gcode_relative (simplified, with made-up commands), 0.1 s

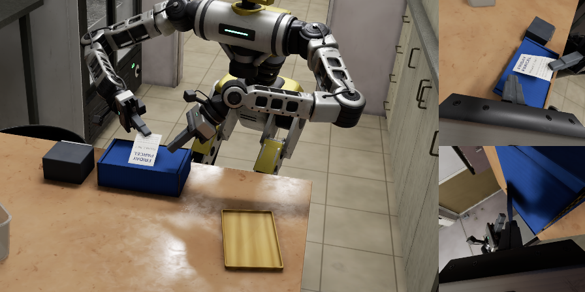R 468 -83 773, 42 87 -26, -36 -11 -93, 0. L 515 27 786, 40 -58 -71, -82 -57 0, 0. Base. Camera 1663 689 1518, -80 -37 -48, -45 89 6

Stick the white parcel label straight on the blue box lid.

T1 G91 G1 X-1.6 Y-0.1 Z-7.0
T2 G91 G1 X1.9 Y-7.6 Z-2.7 A0.0 B0.0 C0.0 S0.3
